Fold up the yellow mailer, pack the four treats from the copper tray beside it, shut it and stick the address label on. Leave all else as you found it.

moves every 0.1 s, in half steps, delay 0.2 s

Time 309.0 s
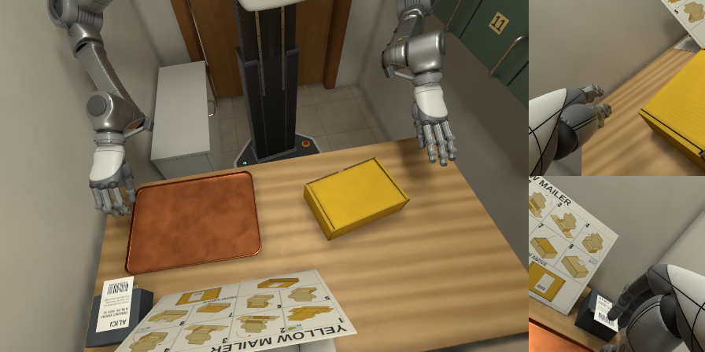C558 R395646318500592460500460408030t515528635i525574636m506574636r489574631e362587439 L592653366502598481488519597040t530396601i529345604m505334610r481344605e614621484

R464496494e504506506
Re503506503
hold
R503498503
hold
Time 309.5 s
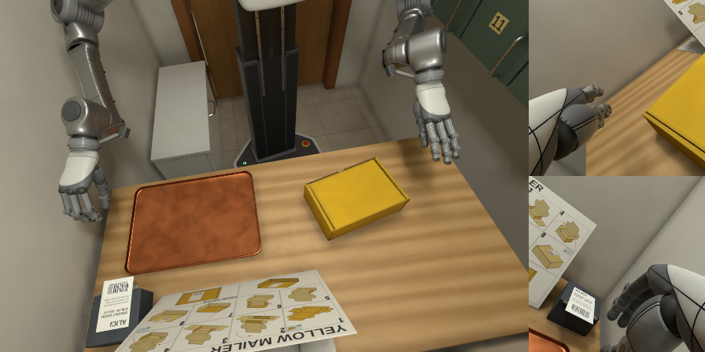C558 R385645316499591458498458409030t515528635i525574636m506574636r489574631e362587441 L593652366503598480488520597040t530396601i529345604m505334610r481344605e614621483

hold
L503498503
R502498505
hold
hold
hold
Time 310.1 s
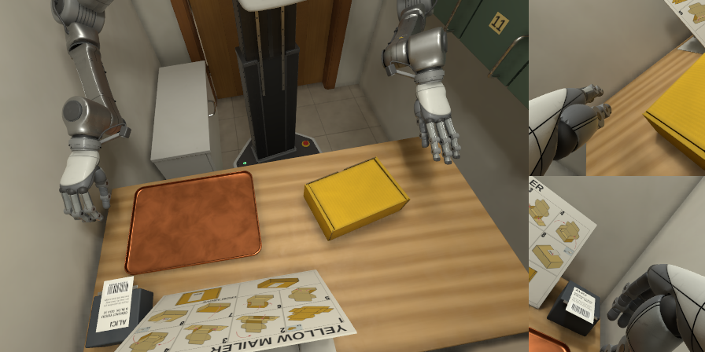C558 R385645316499591458498458409030t515528635i525574636m506574636r489574631e363588441 L593652366503598480488520597040t530396601i529345604m505334610r481344605e614621483

R501496503
Re494498498 L501496503e503504497
Re491498496 Le509512495
Re486500497 Le512520492
Re484502496 Le513524490
R502494501e484502496 Le513528488
Re484502496 Le514530486
